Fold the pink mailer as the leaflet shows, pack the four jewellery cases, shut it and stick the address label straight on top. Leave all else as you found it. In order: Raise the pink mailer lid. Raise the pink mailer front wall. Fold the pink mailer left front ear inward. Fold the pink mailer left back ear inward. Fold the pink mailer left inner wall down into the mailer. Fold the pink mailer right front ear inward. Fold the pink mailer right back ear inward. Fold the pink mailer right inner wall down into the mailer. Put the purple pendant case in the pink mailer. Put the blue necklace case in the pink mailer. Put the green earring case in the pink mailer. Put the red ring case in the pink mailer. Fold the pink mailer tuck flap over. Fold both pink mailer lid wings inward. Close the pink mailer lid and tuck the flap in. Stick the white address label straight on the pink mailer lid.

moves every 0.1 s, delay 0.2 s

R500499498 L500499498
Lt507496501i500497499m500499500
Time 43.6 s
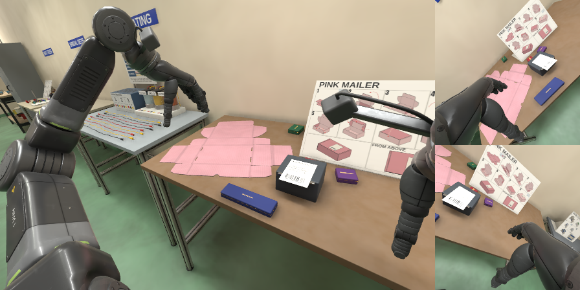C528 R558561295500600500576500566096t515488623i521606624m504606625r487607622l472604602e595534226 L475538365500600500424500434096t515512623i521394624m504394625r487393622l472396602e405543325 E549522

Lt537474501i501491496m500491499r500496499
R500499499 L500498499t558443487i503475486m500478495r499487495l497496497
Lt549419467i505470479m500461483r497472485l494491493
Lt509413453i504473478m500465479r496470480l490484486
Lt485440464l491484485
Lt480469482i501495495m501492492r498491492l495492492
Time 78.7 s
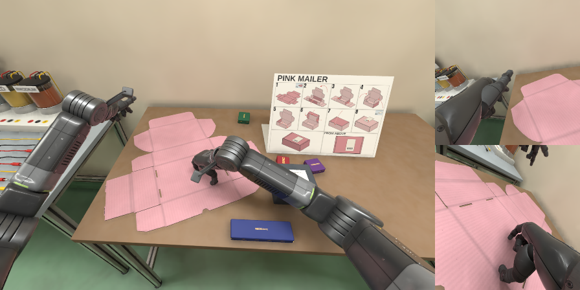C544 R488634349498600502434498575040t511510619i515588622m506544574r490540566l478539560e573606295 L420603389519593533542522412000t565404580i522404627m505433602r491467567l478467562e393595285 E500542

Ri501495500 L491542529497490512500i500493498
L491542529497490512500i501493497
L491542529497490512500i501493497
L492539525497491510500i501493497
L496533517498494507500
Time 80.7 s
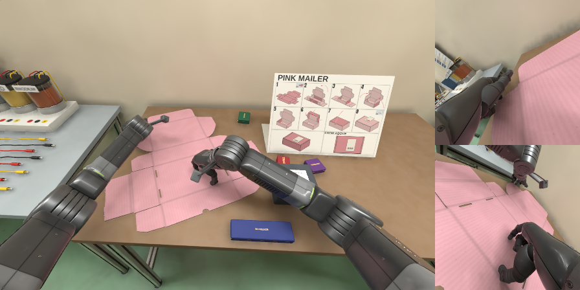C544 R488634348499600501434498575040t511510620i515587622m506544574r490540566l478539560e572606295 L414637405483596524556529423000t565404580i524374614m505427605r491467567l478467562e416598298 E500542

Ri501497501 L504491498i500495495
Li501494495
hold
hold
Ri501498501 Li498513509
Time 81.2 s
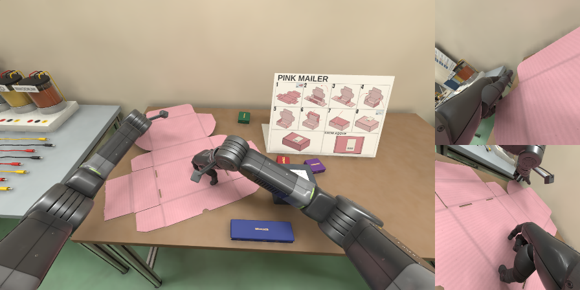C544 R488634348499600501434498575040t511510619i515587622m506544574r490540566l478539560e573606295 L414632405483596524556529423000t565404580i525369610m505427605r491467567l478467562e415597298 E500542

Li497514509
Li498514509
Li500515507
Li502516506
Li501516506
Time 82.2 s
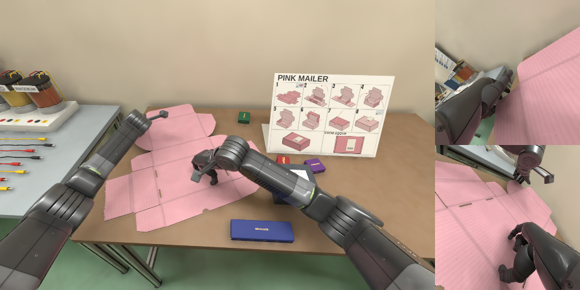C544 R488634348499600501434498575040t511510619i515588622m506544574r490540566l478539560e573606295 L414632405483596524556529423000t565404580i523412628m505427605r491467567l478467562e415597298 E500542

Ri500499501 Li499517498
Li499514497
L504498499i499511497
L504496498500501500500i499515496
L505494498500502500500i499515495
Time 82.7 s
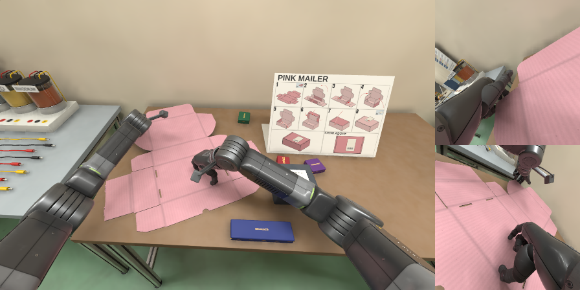C544 R488634348499600501434498575040t511510619i515587622m506544574r490540566l478539560e573606295 L414632405483596524556529423000t565404580i522435627m505428605r491467567l478467562e415597298 E500542

L506493498500504500500i499515495
L507489496500505499500i499514495
L507482493502505496500i499512497
L507475490503506493500i500510498
Rt501502500i501501500 L507472487503507492500i501508499
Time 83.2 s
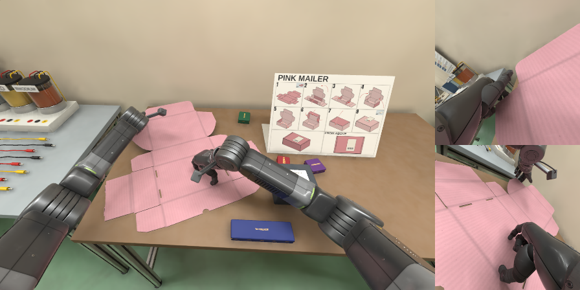C544 R488634348499600501434498575040t511510620i515587622m506544574r490540566l478539560e573606295 L414628405485596525553529420000t565404580i521440625m505430603r491467567l478467562e413596297 E500542

L507471484503507491500i501509498e476498487
L508470482503507490500i500511498
L508470480503508490500i499513496
Ri500500501 L508473479503508491500i498513495
L507478482502506492500i498508497
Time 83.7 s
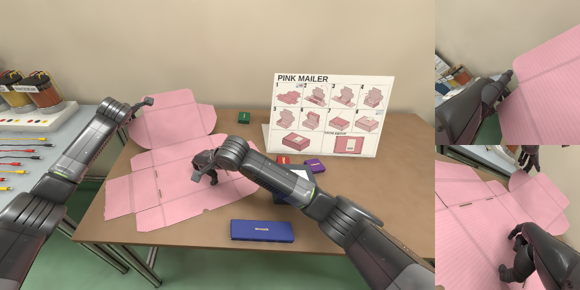C544 R488634348499600501434499575040t511511619i515588622m506544574r490540566l478539560e573606295 L416616400500595531550527418000t565404580i522439626m505432602r491467567l478467562e403596292 E500542

L506486487501504495500i499503498
Rt501500501 L503492493500502497500i499496500
Li500491501
Li501488502
Rt501499501 Li503489503
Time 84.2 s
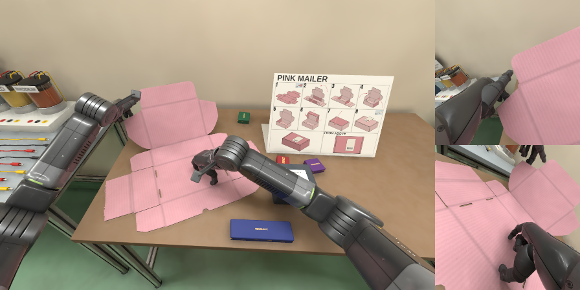C544 R488634348499600501434498575040t511511620i515589622m506544574r490540566l478539560e572606295 L419606392513593533546524414000t565404580i520443624m505433602r491467567l478467562e396596287 E500542

Li504497502
Rt500498500 Li502508500
hold
Rt500497500
hold
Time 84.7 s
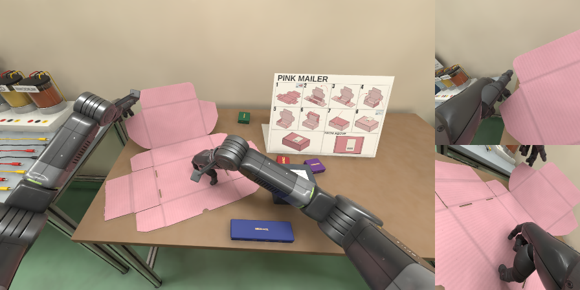C544 R488634348499600501434499575040t511510620i515588622m506544574r490540566l478539560e572606295 L419606392514593533546524414000t565404580i524433627m505433602r491467567l478467562e396596287 E500542

hold
Rt501499501 L504494494501502498500
L505488488502504496500
L507483481501506495500
Ri501502500 L508480476500507495500
L510478472499508497500
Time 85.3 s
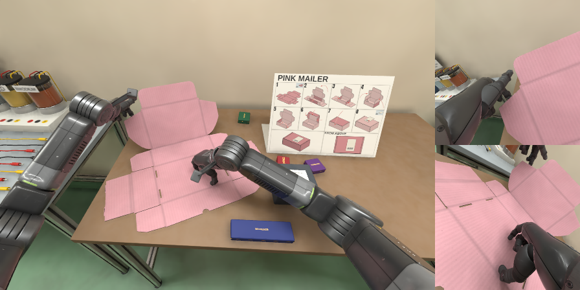C544 R488634348499600501434498575040t511510620i515587622m506544574r490540566l478539560e572606295 L419604390517593534545524414000t565404580i523436627m505433602r491467567l478467562e394596285 E500542

L511479469499509498500
L513481466499510499500
Rt500498501 L513483464499510500500
Rt500497501 L514487463499510500500e481493481
L514491466499509500500
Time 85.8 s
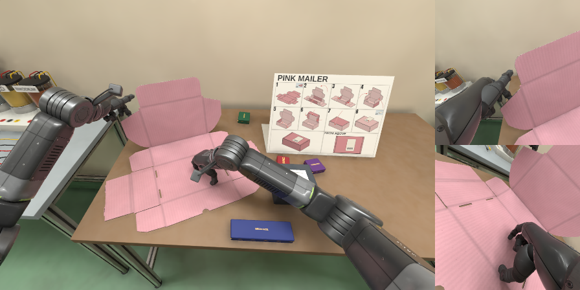C544 R488634348499600501434499575040t511510620i515588622m506544574r490540566l478539560e572606295 L423595378525592531535522409000t565404580i524437627m505433602r491467567l478467562e387595279 E500542

L511495475499507500500
L507497485499504500500
Ri500502501
Rt500496501 L502500499500501500500
hold
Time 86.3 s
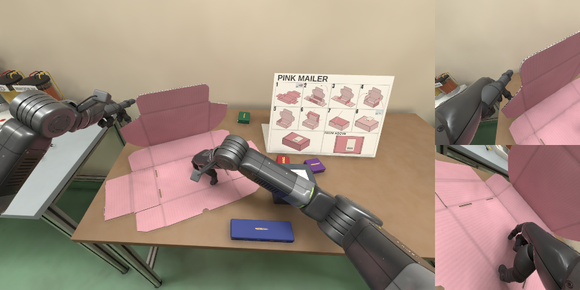C544 R488634349499600501434499575040t511510620i515588622m506544574r490540566l478539560e572606296 L429590363529592527522521405000t565404580i524437627m505433602r491467567l478467562e381592272 E500542

hold
hold
Rt501496500i501503500 L507500483500504500500
L513501466500509500500
L517505456499512500500
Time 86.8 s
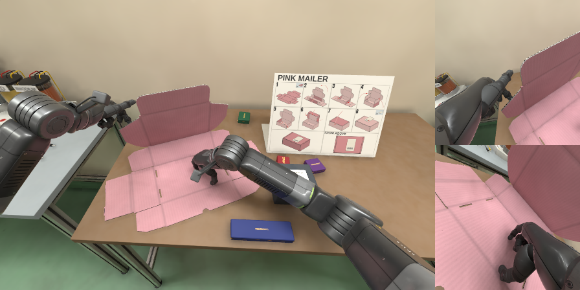C544 R488634349499600501434498575040t510510620i515587622m506544574r490540566l478539560e572606295 L430590361530592527521521404000t565404580i524437627m505433602r491467567l478467562e380592271 E500542

L517508457499512500500
Rt500497501i500504501 L516511461498512500500
Ri501504501 L513510470499510500500
L504501495499502500500i500504499
Ri501504500 L494492520500494500500i500506499
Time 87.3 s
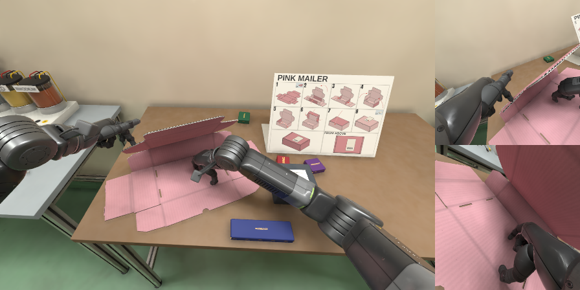C544 R488634349499600501434498575040t510510620i515588622m506544574r490540566l478539560e572606295 L437593341534592520502521402000t565404580i524437627m505433602r491467567l478467562e373591258 E500542

L487488539500489500500i500506499
R503513500 L484490547500488500500i500505499
L483494551500487500500i499505499
R503513499 L482499553500486500500
L481506554500486500500
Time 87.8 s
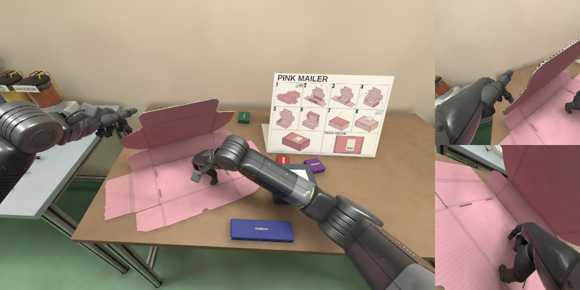C544 R488634349499600501434498575040t510510620i515588622m506544574r490540566l478539560e573606295 L432590354532592524514520403000t565404580i524444626m505433602r491467567l478467562e376591265 E500542

L481512554501486501500
L483517550501487501500i500501500
L486519543501488501500
Rt500497500 L491516531501491501500
L495511519502495501500
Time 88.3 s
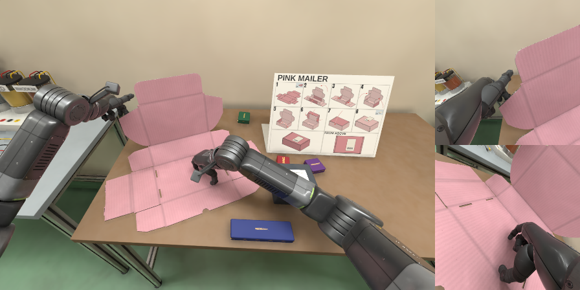C544 R488634349499600501434498575040t510510620i515588622m506544574r490540566l478539560e572606295 L423595379526592530535520408000t565404580i523446626m505433602r491467567l478467562e387593279 E500542

hold
hold
L501500501
Rt500498501 L501500501500499500500
Rt501498501
hold
